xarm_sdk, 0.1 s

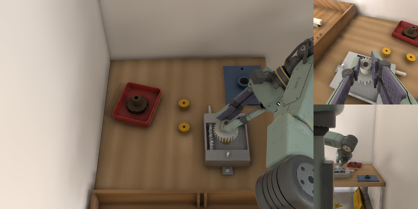R 597 -151 93, 76 25 -60, 31 -95 0, 21. Camera 691 514 992, 7 -62 -78, -100 -3 -6
arm.set_servo_cartesian([597.3, -151.5, 93.0, 179.7, -53.4, 18.6])
arm.set_gripper_position(146)

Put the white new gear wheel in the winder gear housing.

arm.set_servo_cartesian([594.5, -152.0, 88.3, 179.8, -53.0, 18.7])
arm.set_gripper_position(0)
